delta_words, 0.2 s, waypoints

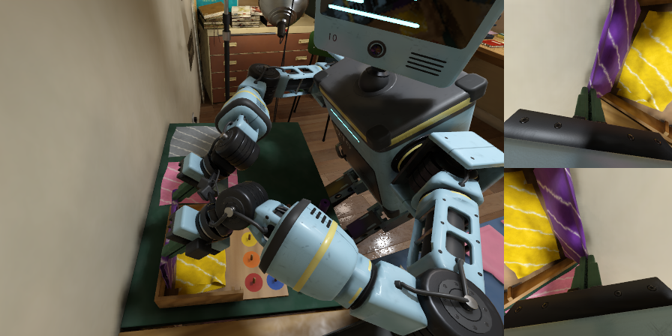R -153 478 373, -69 72 -6, -72 -69 -8, 2. L -140 476 228, -69 72 -6, 72 70 7, 2. Base. Camera 643, 4 70 71, 100 -6 0

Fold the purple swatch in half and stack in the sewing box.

R left 3 down 15 tipleft 1 close 2 L left 3 down 15 away 1 tipleft 1 open 2
